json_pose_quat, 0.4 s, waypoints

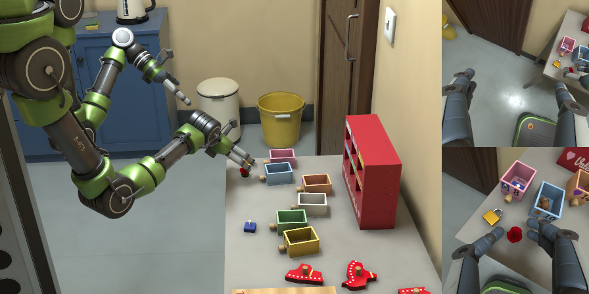R 546 176 45, 66 9 -75, 36 -91 21, 37, tips 0 -27 145, 12 26 146, -12 26 147. L 387 395 201, 63 13 -77, 20 -98 0, 126, tips 0 75 145, 12 -74 147, -12 -74 147. Base. Camera 309 -1229 920, 10 86 -50, 99 -15 -6
{"right": {"position": [0.546, 0.176, 0.045], "rotation": [0.031, 0.911, 0.211, 0.354], "gripper": 0.037, "thumb": [0.000, -0.027, 0.145], "index": [0.012, 0.026, 0.146], "middle": [-0.012, 0.026, 0.147]}, "left": {"position": [0.387, 0.395, 0.201], "rotation": [0.036, -0.935, -0.096, -0.339], "gripper": 0.126, "thumb": [0.000, 0.075, 0.145], "index": [0.012, -0.074, 0.147], "middle": [-0.012, -0.074, 0.147]}, "base": [0.000, 0.000, 0.000]}

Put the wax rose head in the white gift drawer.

{"right": {"position": [0.545, 0.176, 0.028], "rotation": [0.026, 0.907, 0.227, 0.353], "thumb": [0.000, -0.027, 0.146], "middle": [-0.012, 0.026, 0.146]}}
